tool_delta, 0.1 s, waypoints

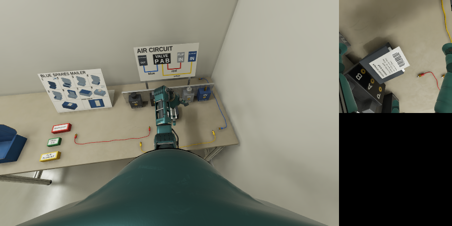R 16 740 485, 0 100 0, -79 0 -61, 148, tips 0 -109 136, 94 54 138, -94 54 138. Base. Camera 1672, 0 85 53, 100 0 0

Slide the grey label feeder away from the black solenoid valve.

R499501506499500501500t500506504i498499501m502499501
